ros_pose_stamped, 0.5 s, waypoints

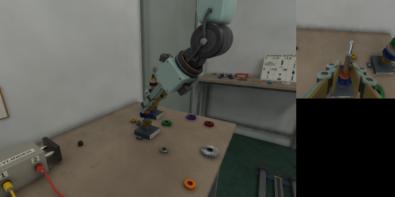R 621 -434 129, 70 -10 -71, -14 -99 0, 28. Camera 266 49 351, 56 -77 -30, -81 -58 -2
pose: {position: {x: 0.6214, y: -0.4340, z: 0.1287}, orientation: {x: 0.921, y: -0.066, z: 0.382, w: 0.026}}
gripper: {position: 0.0282}

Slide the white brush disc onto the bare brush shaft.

pose: {position: {x: 0.6212, y: -0.4338, z: 0.1287}, orientation: {x: 0.922, y: -0.063, z: 0.380, w: 0.026}}
gripper: {position: 0.0455}
